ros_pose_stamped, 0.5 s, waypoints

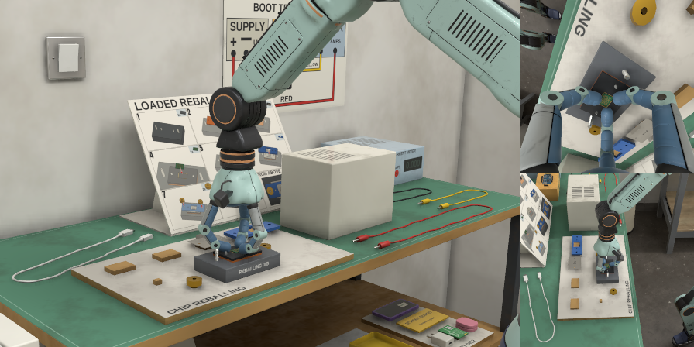R 541 -69 44, 0 0 -100, 96 -29 0, 19, tips 0 -18 133, 15 9 133, -15 8 133. Camera -38 959 445, 45 -87 -22, -88 -47 2
pose: {position: {x: 0.5413, y: -0.0686, z: 0.0441}, orientation: {x: -0.802, y: -0.597, z: 0.001, w: 0.001}}
gripper: {position: 0.0189}
thumb: {thumb_x: 0.0000, thumb_y: -0.0176, thumb_z: 0.1326}
index: {index_x: 0.0152, index_y: 0.0087, index_z: 0.1328}
middle: {middle_x: -0.0150, middle_y: 0.0084, middle_z: 0.1327}

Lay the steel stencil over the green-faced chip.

pose: {position: {x: 0.5413, y: -0.0686, z: 0.0545}, orientation: {x: -0.801, y: -0.598, z: 0.002, w: 0.001}}
gripper: {position: 0.0229}
thumb: {thumb_x: 0.0000, thumb_y: -0.0201, thumb_z: 0.1320}
index: {index_x: 0.0169, index_y: 0.0094, index_z: 0.1328}
middle: {middle_x: -0.0168, middle_y: 0.0095, middle_z: 0.1328}
